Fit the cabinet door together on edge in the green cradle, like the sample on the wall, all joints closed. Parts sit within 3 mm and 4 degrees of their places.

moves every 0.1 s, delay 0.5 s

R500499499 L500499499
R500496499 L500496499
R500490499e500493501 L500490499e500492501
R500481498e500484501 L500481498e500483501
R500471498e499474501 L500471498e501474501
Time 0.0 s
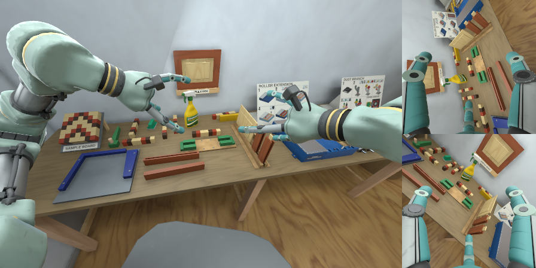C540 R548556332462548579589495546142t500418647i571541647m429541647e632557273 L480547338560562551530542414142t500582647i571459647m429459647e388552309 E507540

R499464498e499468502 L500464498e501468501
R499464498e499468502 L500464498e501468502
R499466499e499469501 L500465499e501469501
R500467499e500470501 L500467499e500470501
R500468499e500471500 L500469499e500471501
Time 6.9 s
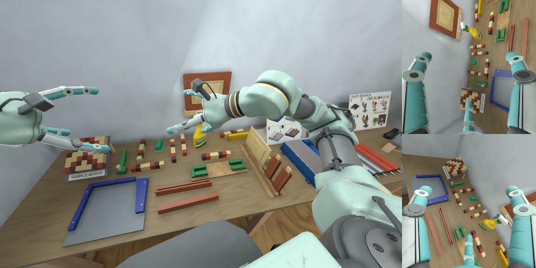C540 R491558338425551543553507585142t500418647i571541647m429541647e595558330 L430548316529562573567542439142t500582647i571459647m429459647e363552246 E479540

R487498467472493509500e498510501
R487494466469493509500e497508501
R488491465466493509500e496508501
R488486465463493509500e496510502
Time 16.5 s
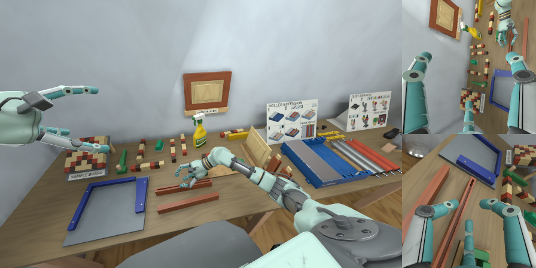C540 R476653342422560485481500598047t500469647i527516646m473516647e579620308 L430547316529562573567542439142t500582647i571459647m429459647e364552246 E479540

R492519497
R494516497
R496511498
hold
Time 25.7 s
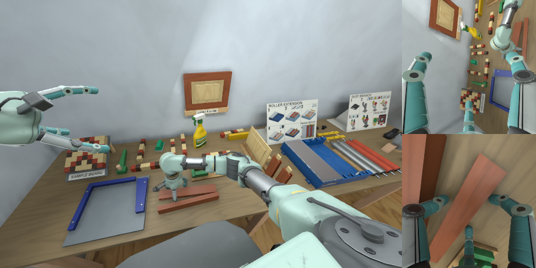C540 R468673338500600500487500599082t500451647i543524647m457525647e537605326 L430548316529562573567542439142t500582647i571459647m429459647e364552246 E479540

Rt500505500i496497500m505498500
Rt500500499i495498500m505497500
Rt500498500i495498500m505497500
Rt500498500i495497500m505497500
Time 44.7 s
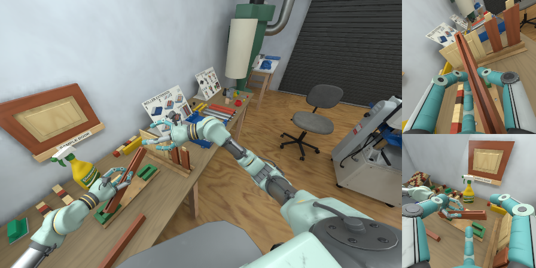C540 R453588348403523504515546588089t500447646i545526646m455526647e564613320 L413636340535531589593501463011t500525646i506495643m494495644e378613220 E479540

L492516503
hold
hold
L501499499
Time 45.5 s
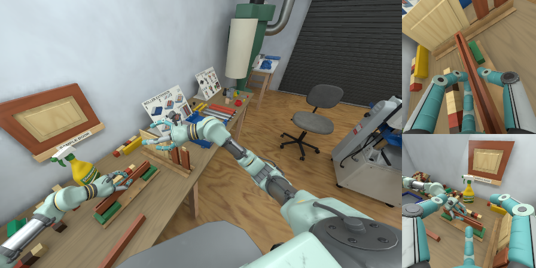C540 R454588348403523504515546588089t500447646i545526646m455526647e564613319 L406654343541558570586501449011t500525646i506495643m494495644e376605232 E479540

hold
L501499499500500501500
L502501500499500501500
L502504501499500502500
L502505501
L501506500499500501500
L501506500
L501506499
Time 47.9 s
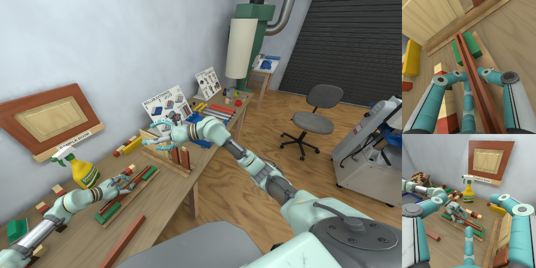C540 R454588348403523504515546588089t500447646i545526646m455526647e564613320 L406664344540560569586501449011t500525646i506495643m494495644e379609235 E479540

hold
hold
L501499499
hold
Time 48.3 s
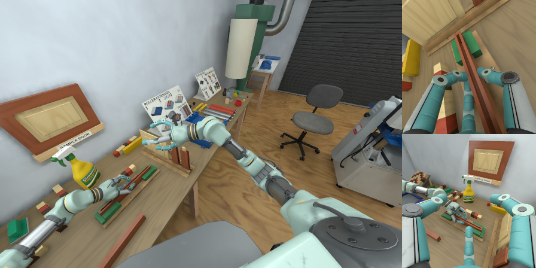C540 R453588348403523504515546588089t500447646i545526646m455526647e564613320 L406664344540559570586502450011t500525646i506495643m494495643e379610235 E479540

Rt500501500i499500500m501499500 Lt500471483i492518490m509518489
Rt500509500i492495500m508495500 Lt500485493i495507496m505507496
Rt500512500i489494500m510494500 Lt500501500i500500501m500500501
Rt500512500i490494500m510494500 Lt500502500i501499500m499499500
Rt500512500i490494500m510494500 Lt500502500i503499500m497499500
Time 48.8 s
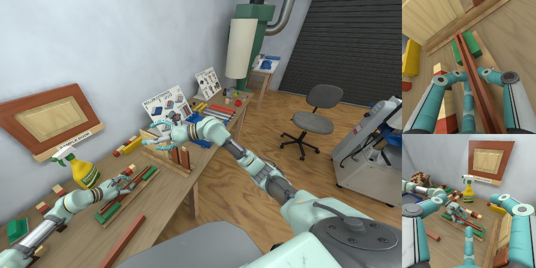C540 R453588348403523504515546588089t500447646i545526646m455526647e564613320 L406664344540560570586501449011t500525646i506495643m494495644e379610235 E479540

Rt500503499i495497499m505497499 Lt500503500i503499500m497499500
Rt500512497i483491495m517490495 Lt500508500i515493501m486493501
Rt500501500i498499500m503499500 Lt500511501i519491502m481490502
Rt500510498i489493497m512493497 Lt500506501i516492502
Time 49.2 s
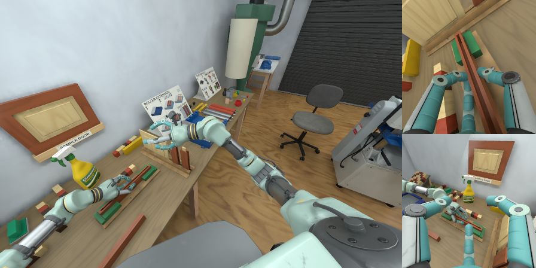C540 R453588348403523504515546588068t500458646i536521647m463521647e564613320 L406664344540560570586501449015t500527646i507494644m493494645e379610235 E479540

Rt500497502i504502502m496502502 Lt500500501
Rt500498502i504503502 Lt500496500i504498501m496498501
R506501500501500499500t500496502m493504502 L499494495t500496500
R515505502502501498500i503502501 L495488489
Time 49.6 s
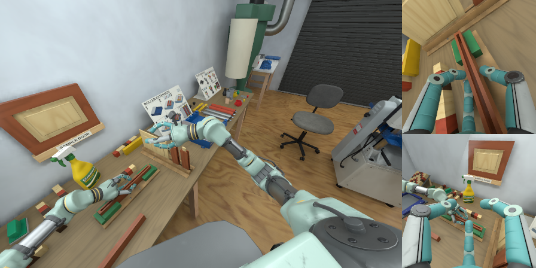C540 R454588348403523504515546588043t500468645i525514644m475514645e564613320 L406665344540560570586501449030t500533646i515490645m485490645e379610235 E479540

R528512505503503495500 L489478478m499500500
R540519507505504493500 L482470466
R549526509508506489500 L482458458501500500500
R554531510510507486500e545496486 L485448454502501499500
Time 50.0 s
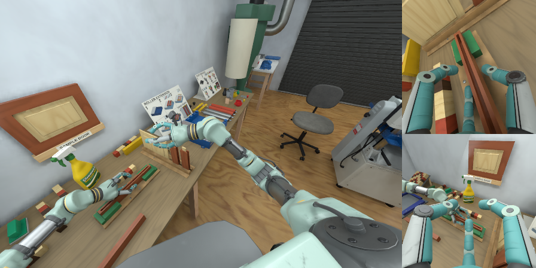C540 R454588348403523504515546588047t500467647i526515646m474515646e564613320 L406664344540560570586501449050t500535647i527484646m473483647e379610235 E479540

R556534513511509484500 L492439455503502497500
R556535515512509484500 L497434458504503496500
R555537518511509484500 L500431463506504495500
R552539519511508485500 L501428468507504495500
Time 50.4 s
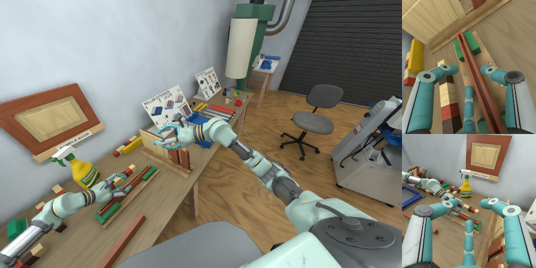C541 R462592350404528508519542589050t500467647i528517647m471516646e570612318 L402659337540560570586501450049t500533647i528484647m472483647e376607229 E479540

R547544519510508485500 L500427470507504495500
R540550518509507486500e519509477 L499427469505503496500
R530555515509507487500e508516477 L497429465504503497500
R520555512508506489500e499521478 L496430462
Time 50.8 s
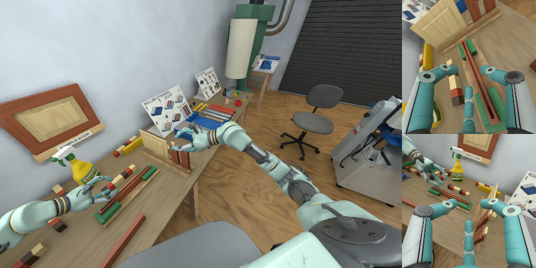C540 R478604354411541520533527590050t500467647i528517647m471516646e585611314 L399641325542557571586501448050t500533647i528484647m472483647e367596215 E479540

R511549508507505491500 L496433461
R505539505505504493500 L496436461501501499500
R502526502 L497445466
L498457473501501499500
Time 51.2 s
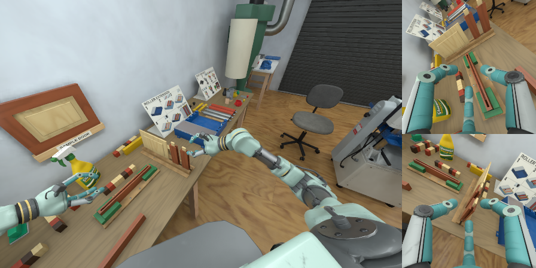C540 R492618361420552532543512589050t500467647i528517647m471517646e595610307 L398619315547550573584500446050t500533647i528484647m472483647e362583204 E479540

L500471482
R501501500 L500483490
hold
hold
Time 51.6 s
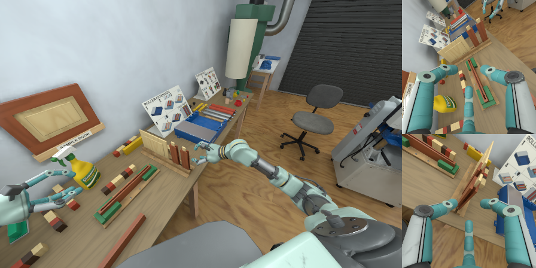C540 R496634364428557540549501587050t500467647i528517647m471517646e594617301 L397596302549548573583500445050t500533647i528484647m472483647e360561190 E479540

hold
L501499499
hold
hold
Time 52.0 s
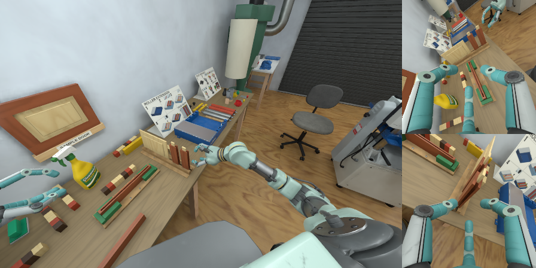C540 R496636364428557540549500587050t500467647i528517647m471517646e594618300 L396589298549547573583500444050t500533647i528484647m472483647e361553186 E479540

hold
R493504503501501500500
R486509506501501501500
R478515510
R475517512
R474518514
R476518514501500500500
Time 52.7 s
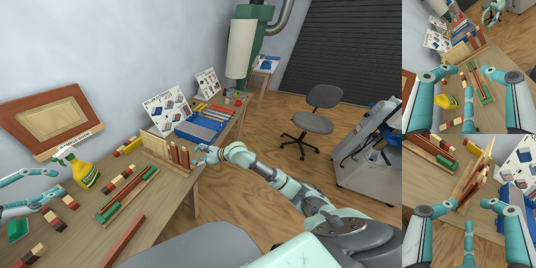C540 R496636364428557540549500587050t500467647i528517647m471517646e594618300 L396589298549547573583500444050t500533647i528484647m472483647e361552185 E479540

R479516512
R482514510
R484511509
R487510507
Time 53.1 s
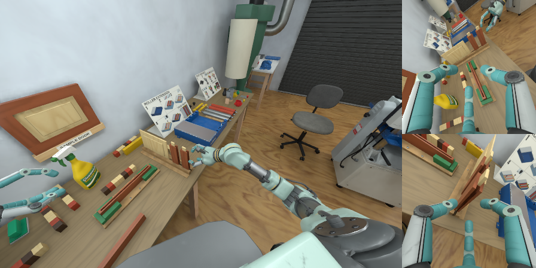C540 R491639367428556541550500587050t500467647i528517647m471517646e588621301 L396589298549547573583500444050t500533647i528484647m472483647e361552185 E479540

R491507505
hold
hold
hold
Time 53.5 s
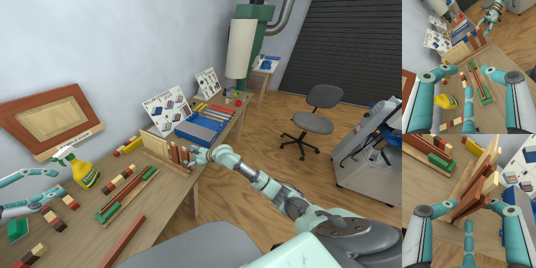C540 R484645371428556541550499587050t500467647i528517647m471517646e580624302 L396589298549547573583500444050t500533647i528484647m472483647e361552185 E479540

hold
hold
hold
R502499500
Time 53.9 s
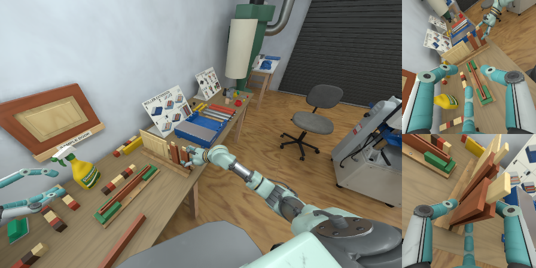C540 R480648373428556542550499587050t500467647i528517647m471517646e575625303 L396589298549547573583500444050t500533647i528484647m472483647e361552185 E479540

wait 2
Rt500505500i496498500m503498500
Rt500506500i496497500m504498500
Rt500506500i496497500m504498500
Rt500506500i496497500m504498500
Rt500506500i496497500m504498500
Rt500506500i495498500m504498500
Rt500506500i495498500m504498500
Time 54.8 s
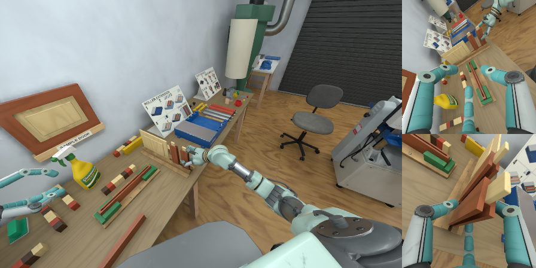C540 R480648374428556542550499587046t500470647i526516647m473516647e575625303 L396589298549547573583500444050t500533647i528484647m472483647e361552185 E479540

Rt500500499i495497500m504497500
Rt500499499i495496499m504497500
Ri495496499m499500500
Ri495496500
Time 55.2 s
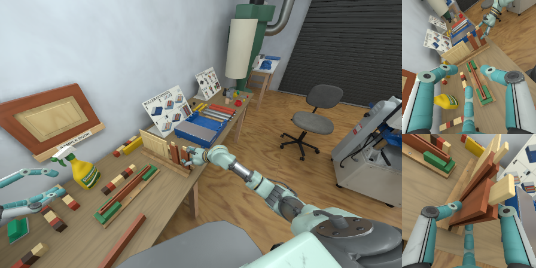C540 R480648374428556542550499587034t500477647i522512647m477513647e575625303 L396589298550547573583500444050t500533647i528484647m472483647e361552185 E479540

Ri495496500m498501500
Ri499498500m501500500
Rt500511495i488492492m514492494
Rt500521490i477486483m525485485
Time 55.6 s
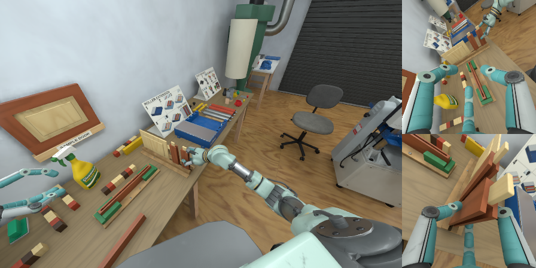C540 R480648374428556542550499587027t500477647i517511647m481511647e575625303 L396589298549547573583500444050t500533647i528484647m472483647e361552185 E479540

Rt500527485i471481475m529483479
R501497499t500527485i480481482m518486486
R501491499t500528485i485481486m519485485
R501483499
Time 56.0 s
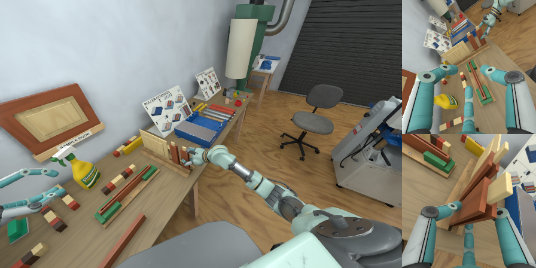C540 R480648374428556542550499587026t500476647i514509648m480511647e575625303 L396589298550547573583500444050t500533647i528484647m472483647e361552185 E479540

R502471500t500527486i486480486
R502461497500499500500
R501455487500493500500i486479485
R499454474500487500500
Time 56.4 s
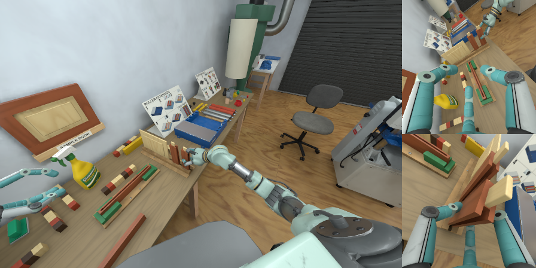C540 R480648374428556542550499587012t500478646i504508642m492508642e575625303 L396589298550547573583500444050t500533647i528484647m472483647e361552185 E479540

R490461465500480500500i487478485
R478468463500477500500
R463477468500475500500t499527485i488477485
R451484475499475500500e463489525
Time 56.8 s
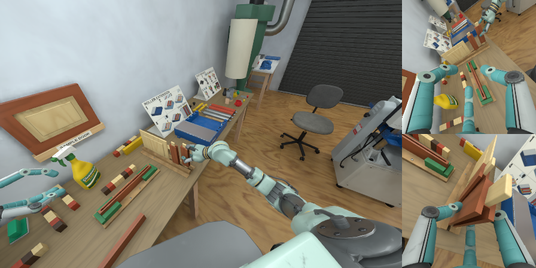C540 R480640373428556541549499587012t500478646i504508643m493508642e576623305 L396589298550547573583500444050t500533647i528484647m472483647e361552185 E479540

R442490482499475500500
R437494487499476499500t499528485i489476486
R438496490500477499500
R443497492500479500500t500527486i479483481
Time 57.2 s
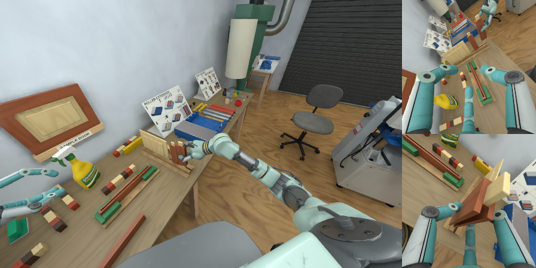C540 R476628364422556527532499595012t500478646i505508643m494508642e579617311 L396589298549547573583500444050t500533647i528484647m472483647e361552185 E479540

R454497494500483500500
R467498495500487500500
R481498497
Rm518485484
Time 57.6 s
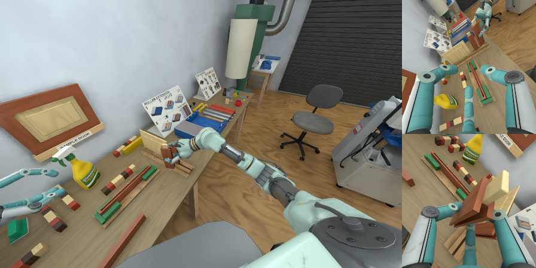C540 R459626357418557505506500600011t500478646i505508643m494508642e567614319 L396589298549547573583500444050t500533647i528484647m472483647e361552185 E479540

hold
R501498499
hold
hold
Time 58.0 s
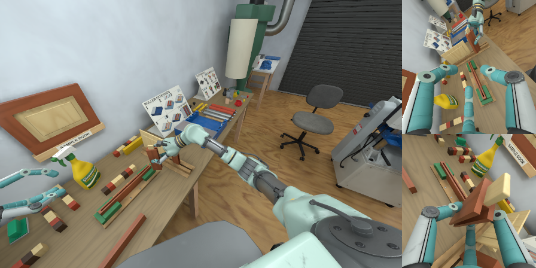C540 R444626355419557490488500599012t500478646i505508643m494508642e551609324 L397589298550547573583500444050t500533647i528484647m472483647e362552185 E479540

B500499503
B502495512
B504489525
B507483539
B509478551
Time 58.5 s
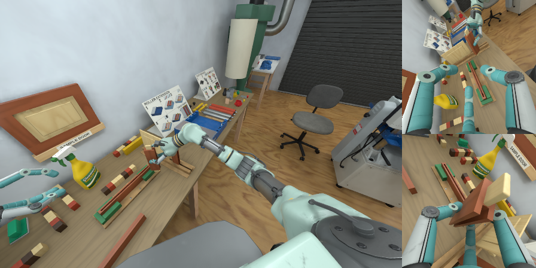C540 R442625355419557489486500599012t500478646i505508643m494508642e548609325 L396589298549547573583500444050t500533647i528484647m472483647e361552185 E479540

B512473562
B513469571
B515467577
B515466581
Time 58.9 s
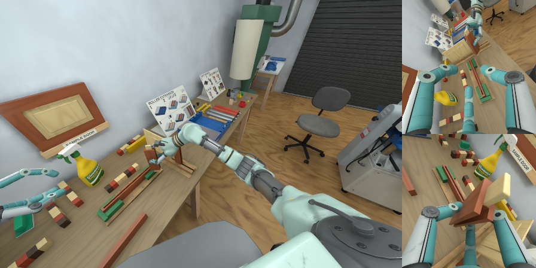C540 R443625355419557489486500599012t500478646i505508643m494508642e550609324 L397590298550547573583500444050t500533647i528484647m472483647e361552187 E479540

B516465583
B516465583
B516466580
B514469574
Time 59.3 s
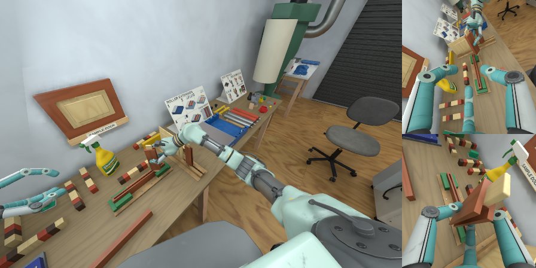C540 R443626355419557489486500599012t500478646i505508643m494508642e550609322 L397589298550547573583500444050t500533647i528484647m472483647e359552188 E479540

B512472566
B510476556
B508481545
B505487532
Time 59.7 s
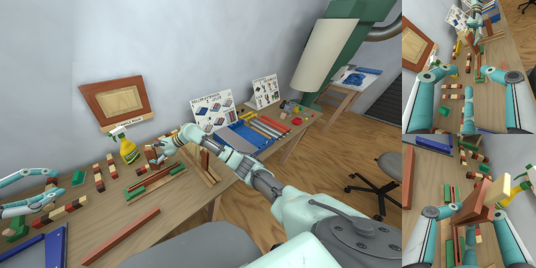C540 R442625355419557489486500599012t500478646i505508643m494508642e549609322 L396589298550547573583500444050t500533647i528484647m472483647e359552188 E479540

B503492518
hold
hold
hold
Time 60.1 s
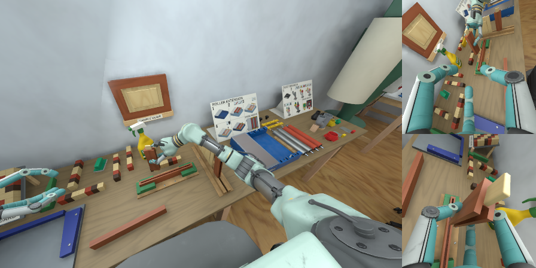C540 R442625355419557489486500599012t500478646i505508643m494508642e548609323 L396589298549547573583500444050t500533647i528484647m472483647e360552186 E479540

R496501497500497500500 B500500501
R491505495500494500500
R482510491499489500500
R476513488499486499500
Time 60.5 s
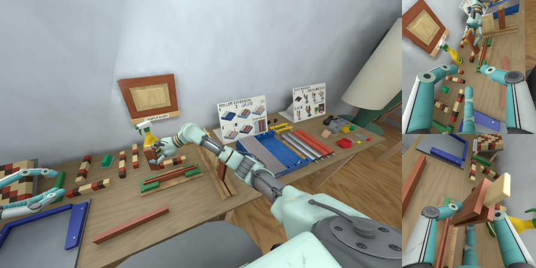C540 R442625355419557489486500599012t500478646i505508643m494508642e548609324 L396589298549547573583500444050t500533647i528484647m472483647e361552185 E479540

R472515486499484499500
R472514486499484499500
R477512488500487499500
R483508491500490499500
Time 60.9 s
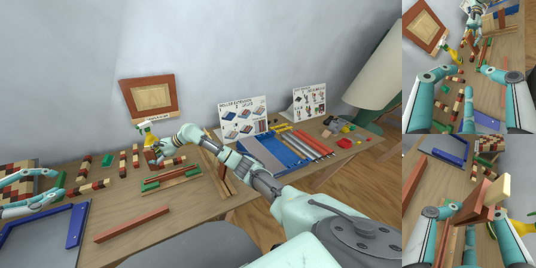C540 R441627354419557486483500599012t500478646i505508643m494508642e547608325 L396589298549547573583500444050t500533647i528484647m472483647e362552185 E479540

R490504494
R496501496500497500500
hold
hold
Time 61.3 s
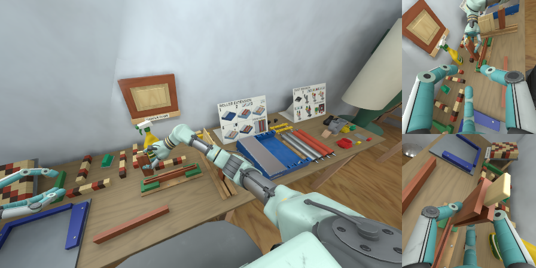C540 R432632350423558472467501594012t500478646i505508643m494508642e536606325 L396589298549547573583500444050t500533647i528484647m472483647e362552185 E479540

hold
hold
hold
hold
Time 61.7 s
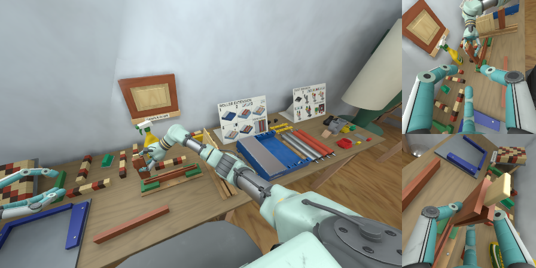C540 R429634348426559467461502592012t500478646i505508643m494508642e529604325 L397589298550547573583500444050t500533647i528484647m472483647e362552185 E479540

hold
hold
hold
R503498499
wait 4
R502499499
R502502499
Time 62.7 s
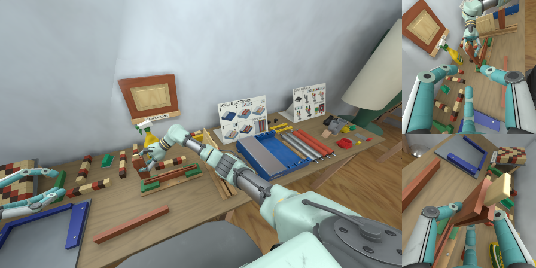C540 R429634348426558467461502592012t500478646i505508643m494508642e529604324 L397589298550547573583500444050t500533647i528484647m472483647e362552185 E479540

R502504499
R502505499500499500500
R502505499
R502505499
R501506499
R501506499
R501506499
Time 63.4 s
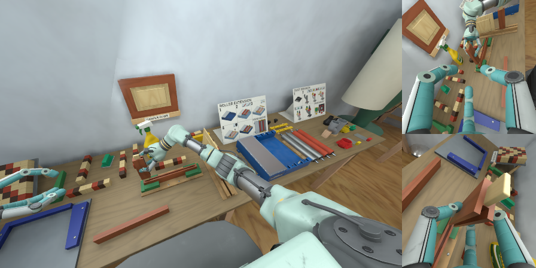C540 R429635348426558467461502592012t500478646i505508643m494508642e529605324 L397589298550547573583500444050t500533647i528484647m472483647e362552185 E479540

R502506499
R502506499
R502506499
R502506499
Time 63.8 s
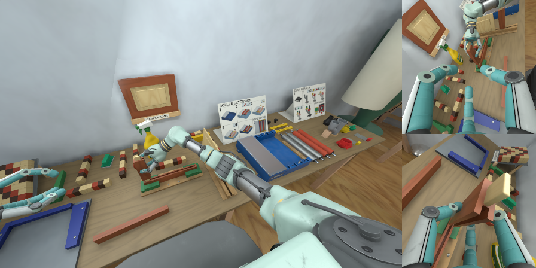C540 R429636348426558467460502592012t500478646i505508643m494508642e528605324 L397589298550547573583500444050t500533647i528484647m472483647e362552185 E479540

R502506499
R502506499
R502506499
R501506499
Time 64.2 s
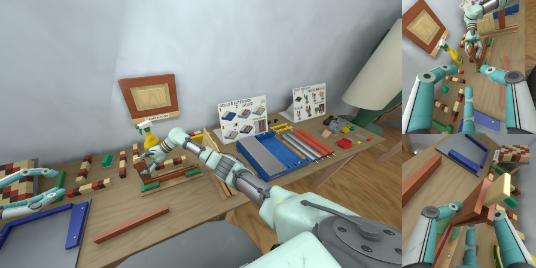C540 R429639348426559467460502592012t500478646i505508643m494508642e528606323 L397589298550547573583500444050t500533647i528484647m472483647e362552185 E479540

R501506499
R502507498
R501498499500500500500
hold
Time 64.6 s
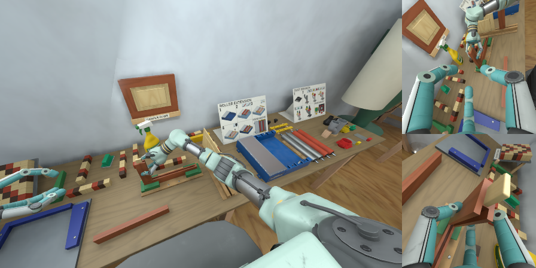C540 R429641348426558467460502592012t500478646i505508643m494508642e527607322 L397589298550547573583500444050t500533647i528484647m472483647e362552185 E479540

R501498500
hold
hold
hold
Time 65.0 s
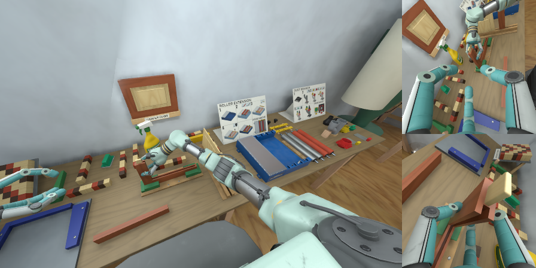C540 R429642349426558467460501592011t500478646i505508643m494508642e526607322 L396589298549547573583500444050t500533647i528484647m472483647e361552186 E479540

Rt500519491i485487488m513489490
Rt500506498i495496497m504497498
Rt500499500i501500500m499500500
Rt500498500i502501500m498501500
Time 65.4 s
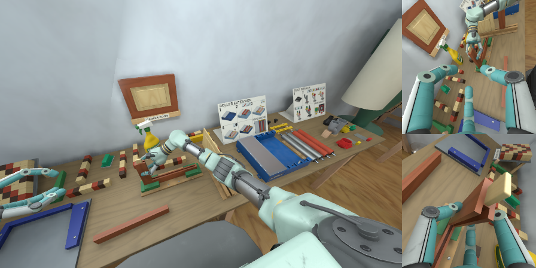C540 R429642348426558466460502592012t500478646i504508643m494508642e527607322 L396589298550547573583500444050t500533647i528484647m472483647e362552185 E479540

Rt500497500i503501500m498501500
Rt500496499i504502500m496502500
Rt500487499i519508502m484507502
Rt500490500i520507503m482507503
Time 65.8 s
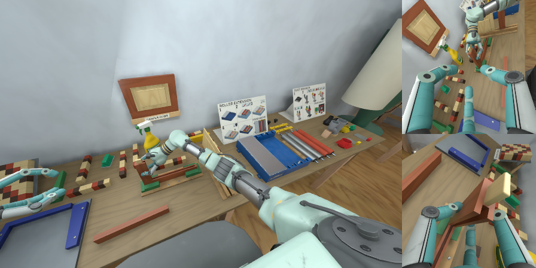C540 R429642348426558467460502592012t500478646i505509643m493508642e527607322 L397589298550547573583500444050t500533647i528484647m472483647e362552185 E479540

Rt500496500i516505502m485505503
Rt500501501i508502501m491503502
R503497500i504501500
R509492502i502501501
